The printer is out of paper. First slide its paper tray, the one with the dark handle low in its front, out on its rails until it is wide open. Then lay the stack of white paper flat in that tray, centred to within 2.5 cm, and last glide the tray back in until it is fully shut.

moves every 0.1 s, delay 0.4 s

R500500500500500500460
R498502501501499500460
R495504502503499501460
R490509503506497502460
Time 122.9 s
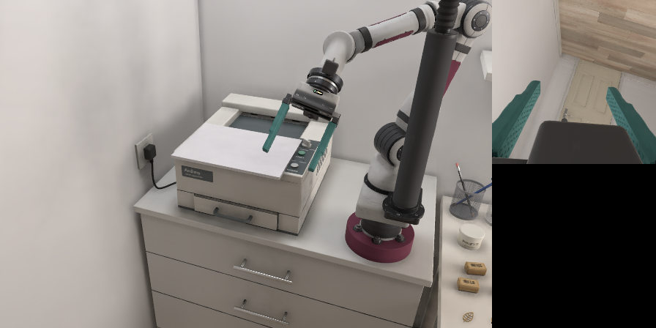C531 R521601426457564436590524464080

R483515505510495503469
R478520508513493504500
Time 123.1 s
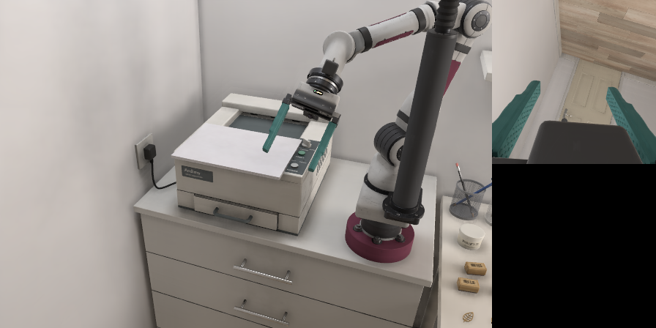C531 R521601426457564436590524464076

R475522510515493505500
R475524512517493505500
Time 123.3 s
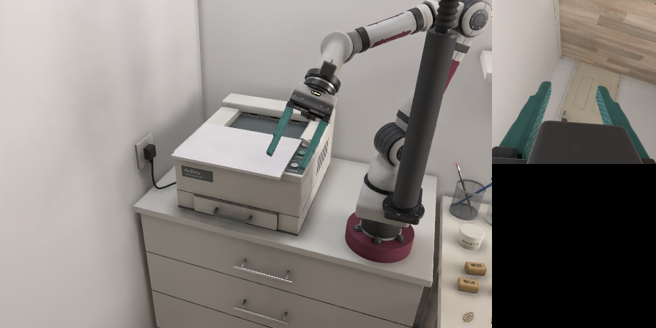C531 R520602427458565437590526466047

R476524512518493505500
R477524513519493505500
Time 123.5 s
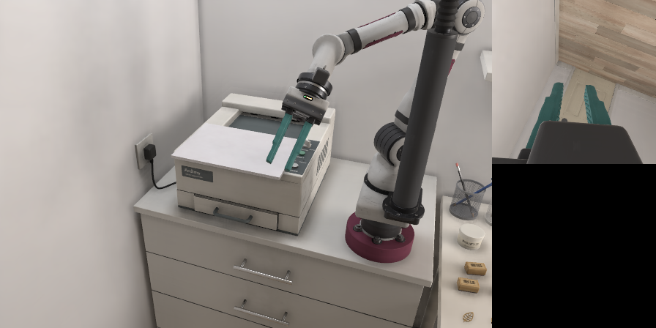C531 R515606428459569441591530472023

R479523513519494504500
R481522513519494504500
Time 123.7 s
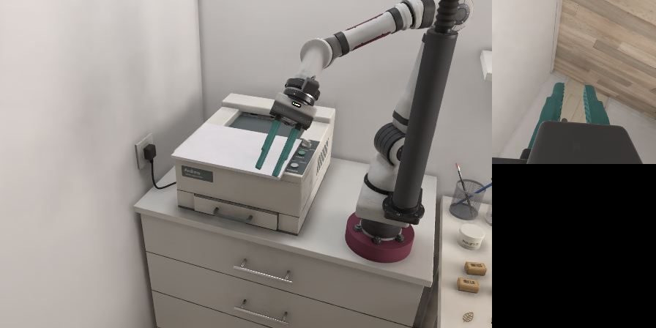C531 R510611430460574447591536481023

R482522514519494504500
R483521514519494504500
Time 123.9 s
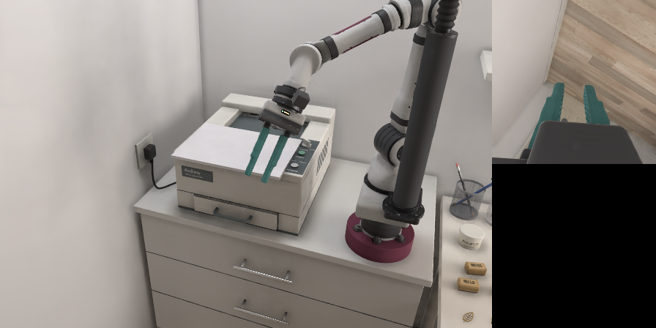C531 R505616433460580455591540491023

R485521515519495504500
R486520515519495503500
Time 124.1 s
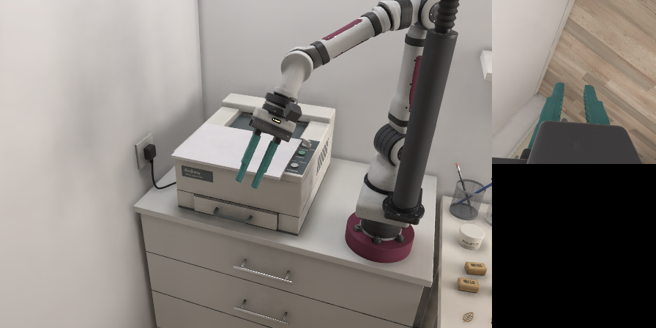C531 R501621436460585464590543502023

R488520515519494503500
R489520516519494502500
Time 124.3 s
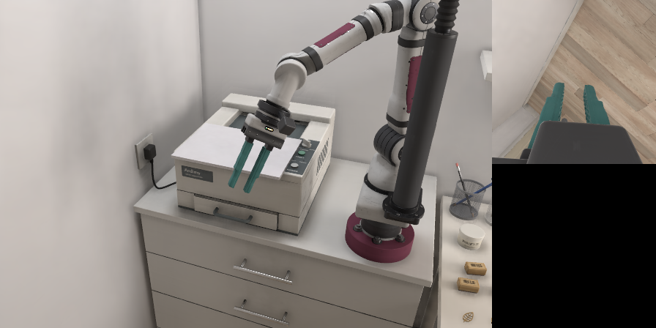C531 R497626439460588474589544512023

R491519516519494502500
R492519516519494502500
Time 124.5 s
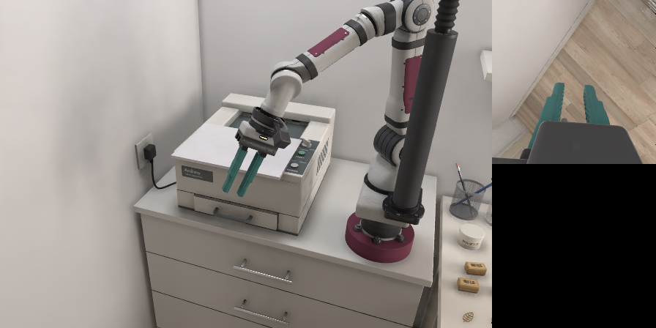C531 R494630442459590485587544522023

R493519516519494502500
R494519516519494501500
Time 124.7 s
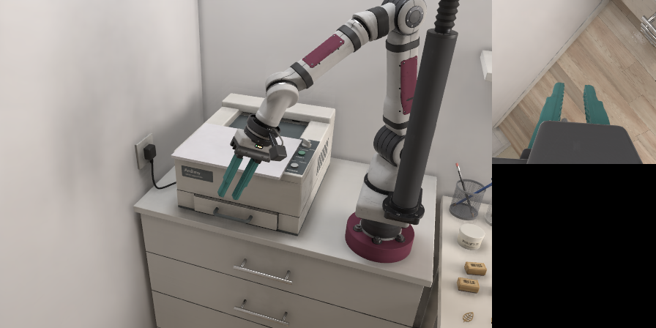C531 R492634445458591495585541532023

R496518516519493500500
R497518517518493500500
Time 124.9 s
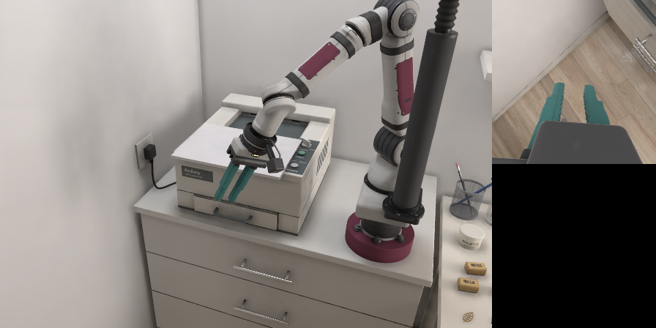C531 R490639449457590506583537541023

R498518517518492500500
R500518517518492499500
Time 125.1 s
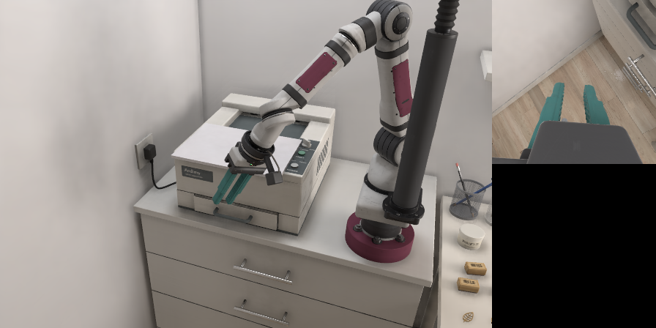C531 R488643452456588516581532549023

R501518517518492498500
R502518517518491498500
